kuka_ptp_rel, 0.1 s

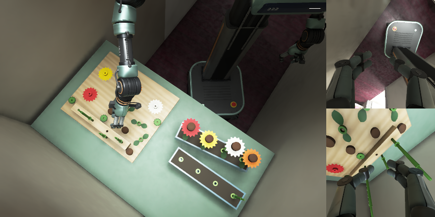R joints -26 72 92 40 -49 11, 411 -647 167, 33 -38 -87, 94 20 27, 29, tips 0 -24 145, 12 22 147, -12 22 147. L joints -59 3 114 0 -55 93, 55 254 -12, 0 3 -100, 1 -100 -3, 39, tips 0 29 145, 12 -28 147, -12 -28 147. Torso joints 907. Base. Camera 628 -448 1168, -25 1 -97, 2 100 1

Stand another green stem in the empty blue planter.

R: PTP_REL {A1 3.72, A2 -2.88, A3 -4.16, A4 -0.80, A5 -1.98, A6 -1.52}
R: GRIP(28.5)
L: GRIP(39.7)
